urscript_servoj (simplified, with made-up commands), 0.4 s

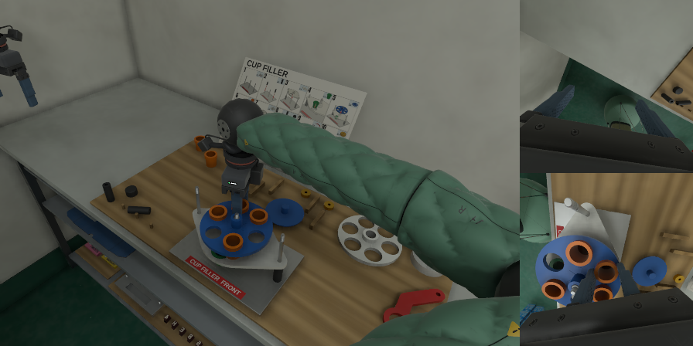R joints 112 56 -109 119 -80 83 -35, 667 -251 129, 0 0 -100, 100 10 0, 38. L joints 114 64 -101 107 103 -97 43, 714 405 237, 0 0 -100, 0 -100 0, 110. Torso joints 525. Base. Camera 167 -450 647, 75 24 -62, 33 -94 4
right: servoj([1.9624, 0.9689, -1.9053, 2.0805, -1.3896, 1.4535, -0.6058])
right: rq_move(166)
left: servoj([1.9909, 1.1205, -1.7556, 1.8711, 1.7970, -1.6986, 0.7483])
left: rq_move(0)
set_torso([0.525])
set_base([0.000, 0.000, 0.0000])

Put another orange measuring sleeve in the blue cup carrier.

right: servoj([1.9592, 0.9686, -1.9054, 2.0799, -1.3917, 1.4534, -0.6149])
right: rq_move(141)
set_base([0.000, 0.000, 0.0002])
